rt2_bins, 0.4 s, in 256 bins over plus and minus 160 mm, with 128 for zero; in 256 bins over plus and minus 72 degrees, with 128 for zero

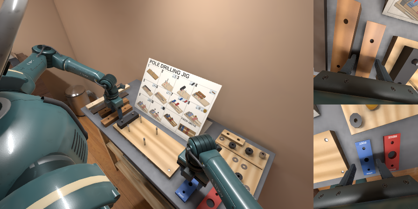R 362 -258 54, 0 0 -100, -2 -100 0, 59. L 387 254 26, -1 0 -100, 3 -100 0, 56. Base. Camera 120 -338 618, 53 53 -66, 70 -72 -2

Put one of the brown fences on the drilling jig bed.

0 128 128 128 128 128 128 117 128 128 124 128 128 128 126 128 128 128
